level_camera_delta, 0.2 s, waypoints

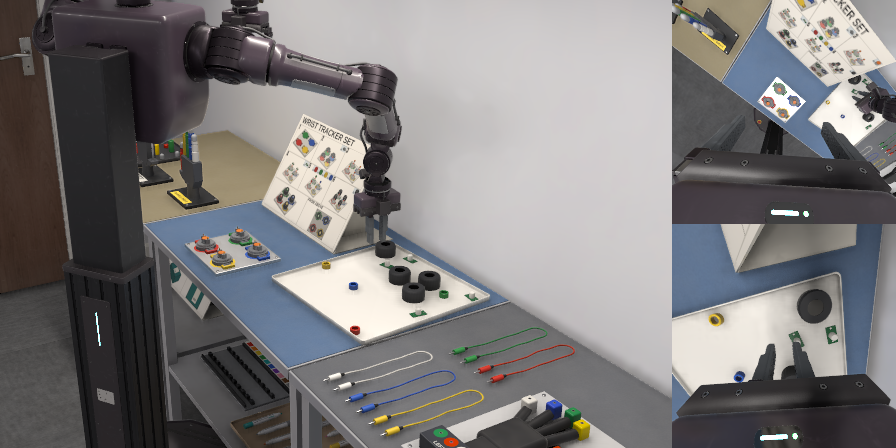R 103 889 2049, 0 100 -1, 91 0 42, 24. L -227 470 2222, 0 100 0, 91 0 -41, 110. Base. Camera 971, 0 38 92, 100 0 0

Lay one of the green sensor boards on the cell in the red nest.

R525507496500500500500 L500500500 B500500500
